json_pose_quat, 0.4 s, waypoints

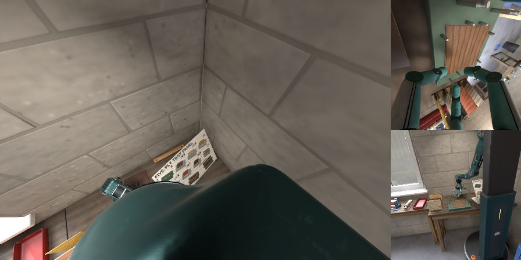R 352 223 100, -51 37 -78, -63 45 63, 40, tips 0 -29 152, 24 14 153, -25 14 152. Base. Camera 83 -46 968, 41 -37 -83, -66 -75 0
{"arm": {"position": [0.352, 0.223, 0.100], "rotation": [0.154, 0.432, -0.838, -0.297], "gripper": 0.040, "thumb": [0.000, -0.029, 0.152], "index": [0.024, 0.014, 0.153], "middle": [-0.025, 0.014, 0.152]}, "base": [0.000, 0.000, 0.000]}

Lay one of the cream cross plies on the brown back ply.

{"arm": {"position": [0.330, 0.235, 0.110], "rotation": [0.124, 0.467, -0.836, -0.260], "gripper": 0.031, "thumb": [0.000, -0.025, 0.152], "index": [0.019, 0.011, 0.152], "middle": [-0.021, 0.012, 0.152]}}
